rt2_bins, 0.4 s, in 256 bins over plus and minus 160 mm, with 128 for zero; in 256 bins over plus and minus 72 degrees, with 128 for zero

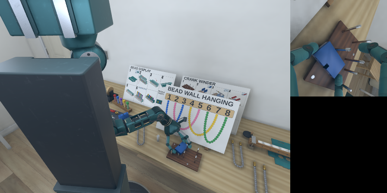R 157 -378 47, -48 -52 -71, -88 33 35, 91, tips 0 -54 153, 46 27 152, -46 27 152. Base. Camera -383 -235 738, 83 9 -56, 9 -100 -3

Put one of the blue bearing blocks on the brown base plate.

0 128 128 128 128 128 128 120 128 131 128 125 126 128 132 126 128 128 128 128
